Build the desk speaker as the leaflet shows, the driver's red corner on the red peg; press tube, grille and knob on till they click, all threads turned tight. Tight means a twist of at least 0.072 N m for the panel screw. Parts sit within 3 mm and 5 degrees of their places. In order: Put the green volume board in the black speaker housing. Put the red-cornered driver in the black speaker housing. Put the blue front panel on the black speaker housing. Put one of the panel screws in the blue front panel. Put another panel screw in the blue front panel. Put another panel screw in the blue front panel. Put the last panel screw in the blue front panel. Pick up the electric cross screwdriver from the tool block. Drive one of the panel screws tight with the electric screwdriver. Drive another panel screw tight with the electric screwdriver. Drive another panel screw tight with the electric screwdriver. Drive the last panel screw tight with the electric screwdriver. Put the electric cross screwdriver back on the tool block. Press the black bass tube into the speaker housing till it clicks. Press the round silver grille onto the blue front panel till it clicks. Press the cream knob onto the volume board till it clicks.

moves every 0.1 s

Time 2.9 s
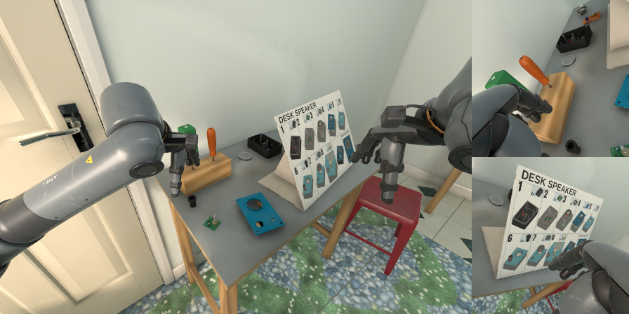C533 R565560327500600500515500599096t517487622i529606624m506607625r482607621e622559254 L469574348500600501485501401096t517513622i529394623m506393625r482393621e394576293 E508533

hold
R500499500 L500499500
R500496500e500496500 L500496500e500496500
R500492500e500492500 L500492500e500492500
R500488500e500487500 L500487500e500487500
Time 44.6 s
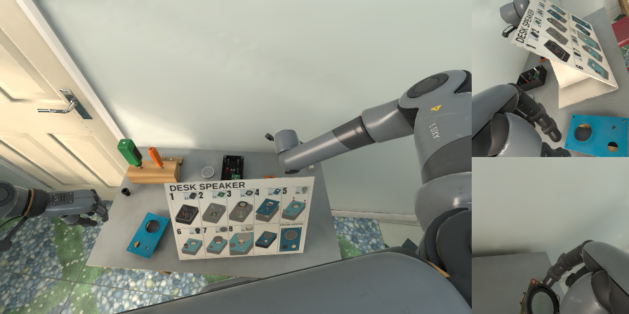C554 R564668365509599490583498556031t516512623i526576625m506544566r487541559e585556316 L402641301501600500410501457000t524468624i525440625m506465577r488467567e377573207 E489554

R500456499500486500500e522466490
R500462500500483499500e520472488
R500467500499481499500e518475487
R500468499499481500500r500501499e524479481
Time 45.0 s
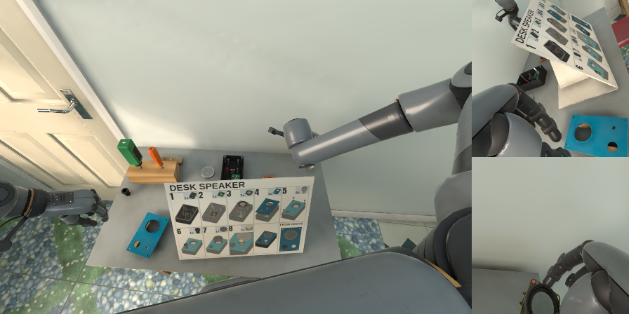C554 R564651365512599493565498576031t516512623i526576625m506544566r487541559e593543311 L402641301501600500410501457000t524468624i525440625m506465577r488467567e377573207 E489554

R500467499500481500500e526484477
R500467499500481500500
R496467500500481500500
R491468501500481500500 L500499500
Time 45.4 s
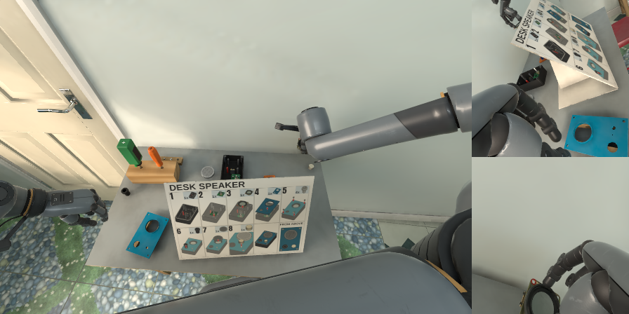C554 R562637365513599497542497591031t516512623i526576625m506544566r487542558e603535302 L402640301501600500410501457000t524468624i525440625m506465577r488467567e376573208 E489554

R483473502500481500500
R477479502500482500500
R472487502500482500500
R468493502499481500500
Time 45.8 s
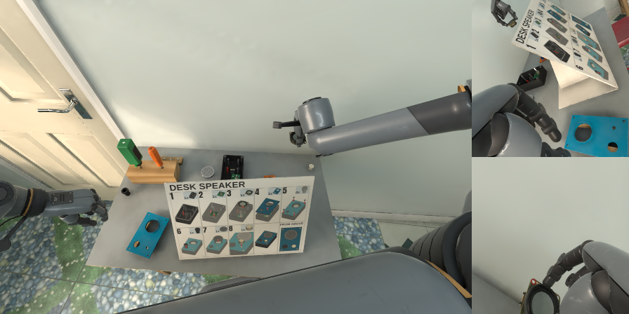C554 R552629366514599500515497599031t516512623i526576625m506544566r487542558e605532298 L402640301501600500410501457000t524468624i525440625m506465577r488467567e377573207 E489554

R466496503500481500500e492497509
R467498503500481500500e491497510
R467500502500481500500e491499510
R467500502500481501500e490501510
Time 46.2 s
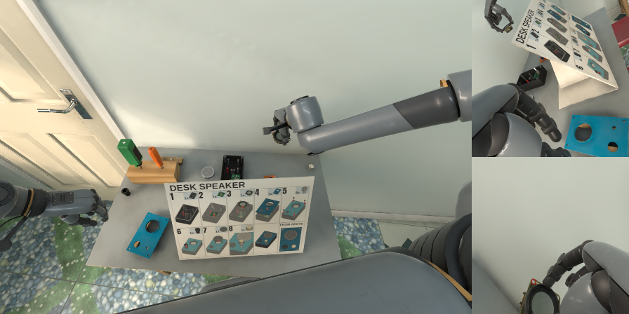C554 R538629367514599504486498599031t516512623i526576625m506544566r487542558e601532302 L402641301501600500410501457000t524468624i525440625m506465577r488467567e377573207 E489554

R467500502500481501500
R467500502500481500500
R467500502500481500500
R467499503500481501500
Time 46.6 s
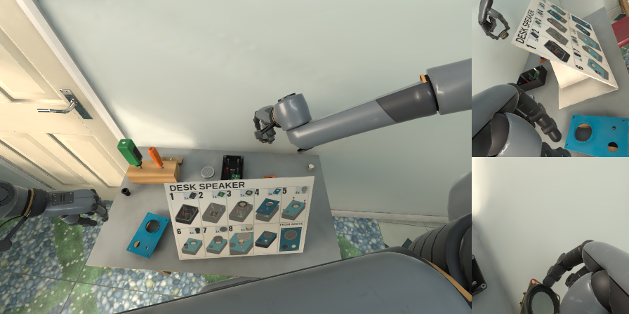C554 R523629369512599508459498591031t516512623i526576625m506544566r487542558e596532307 L402641301501600500410501457000t524468624i525440625m506465577r488467567e377573207 E489554

R467499502500481501500e485499511
R468499502500481500500e483498512
R468500502500482500500e482499512
R467502502500481501500e482502512
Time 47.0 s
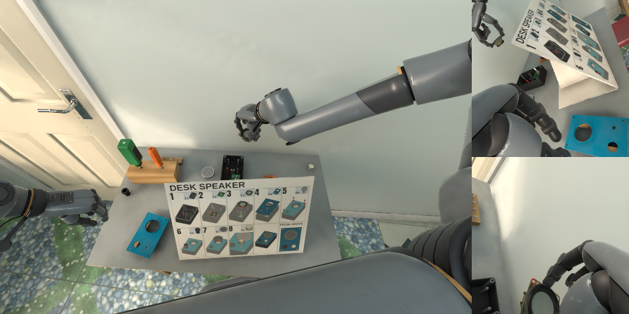C554 R509629370509599510435498576031t516512623i526576625m506544566r487542558e589532312 L402641301501600500410501457000t524468624i525440625m506465577r488467567e377573207 E489554

R469508502500481500500e479504513
R472513503500481500500e479508513
R478520502500481501500e483515511
R484526501500481501500t502507500e487520509
